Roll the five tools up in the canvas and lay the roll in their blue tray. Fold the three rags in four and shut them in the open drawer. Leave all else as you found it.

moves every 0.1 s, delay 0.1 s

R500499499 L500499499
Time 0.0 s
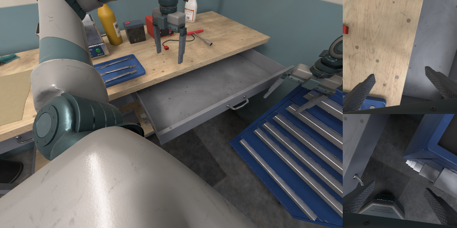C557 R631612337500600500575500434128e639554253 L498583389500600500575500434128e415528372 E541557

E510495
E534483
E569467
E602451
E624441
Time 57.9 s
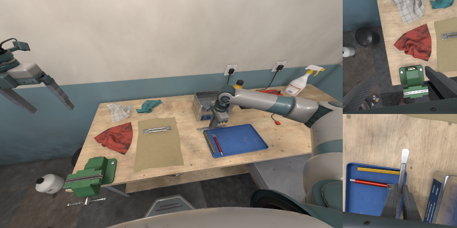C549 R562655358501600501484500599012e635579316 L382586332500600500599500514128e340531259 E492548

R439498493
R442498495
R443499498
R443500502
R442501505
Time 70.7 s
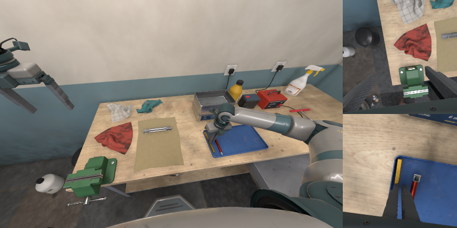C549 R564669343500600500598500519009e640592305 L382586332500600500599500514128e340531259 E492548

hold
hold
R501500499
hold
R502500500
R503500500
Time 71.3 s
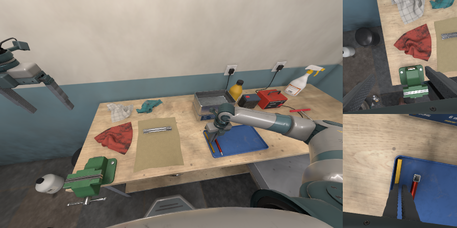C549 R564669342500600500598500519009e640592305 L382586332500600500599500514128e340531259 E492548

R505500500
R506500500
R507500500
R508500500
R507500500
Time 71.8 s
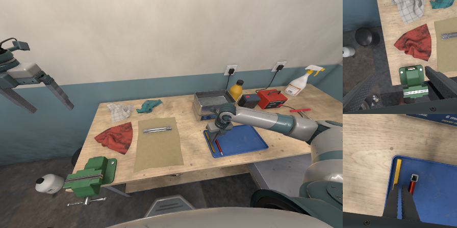C549 R566669343500600500598500519009e641592304 L382586332500600500599500514128e340531259 E492548

R506500500
hold
hold
hold
R500497499
R499494499500500500507
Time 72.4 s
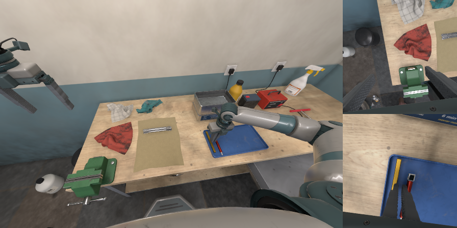C549 R567669343500600500598500519009e642591303 L382586332500600500599500514128e340531259 E492548

R497493498
R495495498500500500511
R493497498
R493498498
hold
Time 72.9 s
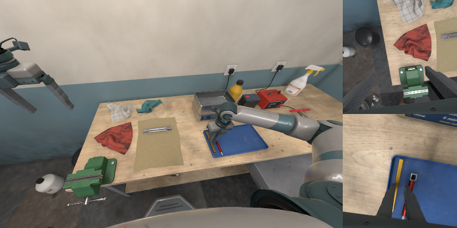C549 R566667343500600500598500519022e641591304 L382586332500600500599500514128e340531259 E492548

hold
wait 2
R500501499
R500503499501501500500
R500505499
R500506499501502500500
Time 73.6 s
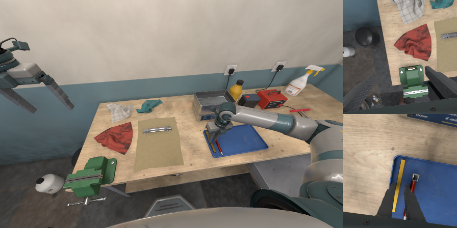C549 R564667343500600500598500519022e640592304 L382586332500600500599500514128e340531259 E492548

R500506499
R500506499500502500500
R500505499
hold
hold
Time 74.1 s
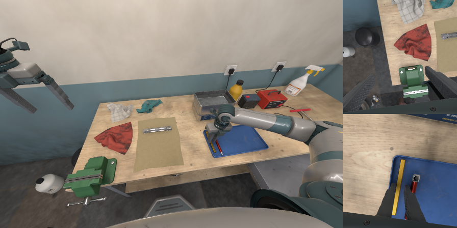C549 R564670343500600500599500517022e640593304 L382586332500600500599500514128e340531259 E492548

hold
R499499499500500500478
hold
R499499499
hold
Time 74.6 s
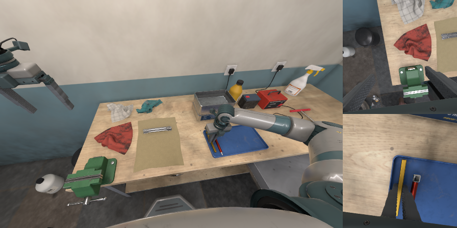C549 R564671342500600500599500517012e640593304 L382586332500600500599500514128e340531259 E492548

hold
R500495499
R500490499
R500484499
R500480499
R500480499
R500481499
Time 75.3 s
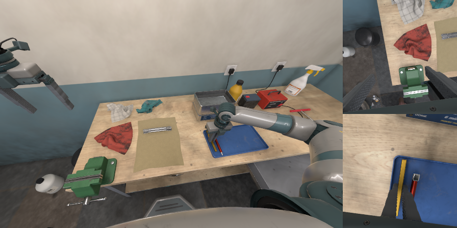C549 R564667342500600500599500517011e640592304 L382586332500600500599500514128e340531259 E492548

R500486499
R499491499
R497495500500498500500
R493497501500496500500
R488498502500493500500
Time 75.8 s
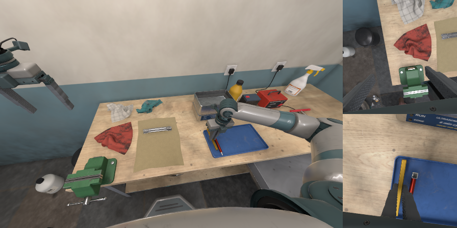C549 R563662342500600500599500517011e640590305 L382586332500600500599500514128e340531259 E492548

R484498503500491500500
R479498504501488500500
R476497505501486500500
R472498505500484500500
R470497505500483500500
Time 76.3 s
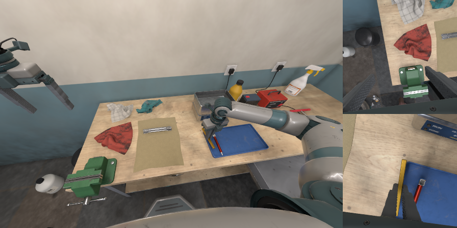C549 R557661344500600500595500530011e635592310 L382586332500600500599500514128e340531259 E492548

R467498506500481500500
R465498507500479500500e470504526
R463498507500478500500
R461498507500477500500
R459498508501476501500
